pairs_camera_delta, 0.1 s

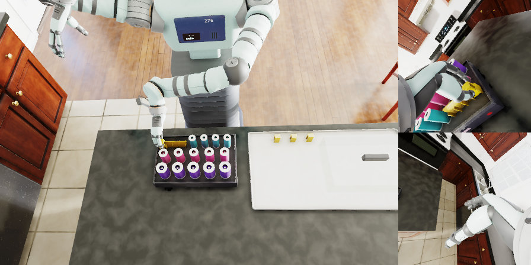R -371 -263 845, 10 47 88, -58 75 -34, 81, tips 13 -10 103, 18 89 104, 3 90 105. L -149 32 1096, 11 61 79, 2 -79 61, 22, tips 12 -22 104, 17 -57 105, 3 -57 105. Base. Camera 1046, -10 -47 -88

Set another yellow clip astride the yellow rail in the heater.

R: position x=+0 y=+0 z=+0 | L: position x=-1 y=-16 z=-29 rotation rx=-0.1 ry=+0.0 rz=+0.0 grip=+1 thumb thumb_x=+1 thumb_y=+1 thumb_z=+0 index index_x=+0 index_y=+0 index_z=+0 middle middle_x=+0 middle_y=+1 middle_z=+0 | base forward=+0 left=+0 turn_left=+0.0
